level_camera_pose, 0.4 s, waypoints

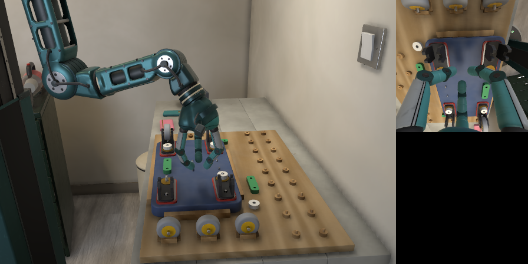R -3 394 735, 0 100 0, -88 0 47, 26, tips 0 -21 152, 19 11 153, -19 11 152. Base. Camera 1323, -1 40 92, 100 1 0
R499599434500600500412500547026t500500500i500500500m500500500 B500500500

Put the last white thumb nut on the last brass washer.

R506597432500600500409500542026i499500500
